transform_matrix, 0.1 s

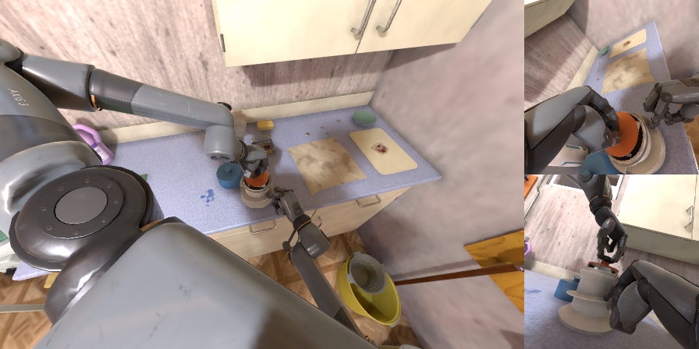R 410 169 61, 21 81 -55, 52 38 76, 0, tips 24 44 81, 24 50 125, 6 44 75, -13 40 67. L 423 234 157, -1 -1 -100, -98 21 1, 19, tips 16 -28 123, 25 -61 125, 6 -65 125, -13 -42 57. Base. Head 30 54. Camera 112 36 648, 51 29 -81, 50 -87 0
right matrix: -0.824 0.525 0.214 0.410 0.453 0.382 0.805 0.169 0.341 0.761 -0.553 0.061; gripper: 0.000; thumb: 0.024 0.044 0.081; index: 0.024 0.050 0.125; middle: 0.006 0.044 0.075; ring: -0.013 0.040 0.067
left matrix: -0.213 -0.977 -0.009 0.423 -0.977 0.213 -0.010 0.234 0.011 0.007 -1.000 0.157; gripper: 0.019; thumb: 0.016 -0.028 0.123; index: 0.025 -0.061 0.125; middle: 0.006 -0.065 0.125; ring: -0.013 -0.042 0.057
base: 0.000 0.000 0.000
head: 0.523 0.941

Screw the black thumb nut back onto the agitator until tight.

right matrix: -0.822 0.527 0.214 0.410 0.457 0.387 0.801 0.169 0.340 0.756 -0.559 0.057; thumb: 0.024 0.044 0.080; index: 0.024 0.050 0.124; middle: 0.006 0.043 0.075
left matrix: -0.200 -0.980 -0.009 0.424 -0.980 0.200 -0.009 0.233 0.011 0.007 -1.000 0.157; gripper: 0.006; thumb: 0.016 -0.029 0.123; index: 0.025 -0.060 0.125
